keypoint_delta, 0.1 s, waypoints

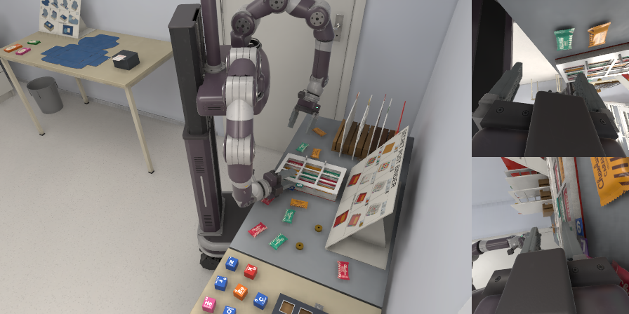R 169 958 956, 83 15 54, -7 99 -15, 40. L 234 931 1228, -39 77 -51, 60 -21 -78, 94. Base. Camera 1016, -3 66 75, 100 5 0

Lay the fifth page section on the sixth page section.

R479495486500502499501493501 L499500501502499500503501500 B500500500
